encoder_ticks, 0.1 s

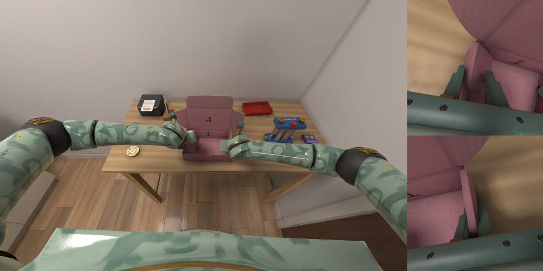R joints 59 29 -92 99 41 -84 110, 503 -110 843, 60 -1 -80, 0 -100 1, 9. L joints 71 31 -99 103 51 -74 115, 502 89 878, 54 -13 -83, 2 -99 16, 35. Torso joints 381. Base. Head 2 53. Camera 125 2 1410, 60 2 -80, 4 -100 0
2720,2381,1000,3178,2519,1092,3296,9,2854,2401,916,3224,2626,1201,3355,35,381,0,0,2048,2071,2651

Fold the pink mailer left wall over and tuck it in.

2717,2385,996,3185,2494,1101,3298,0,2841,2340,880,3182,2584,1091,3412,29,380,0,0,2048,2071,2651
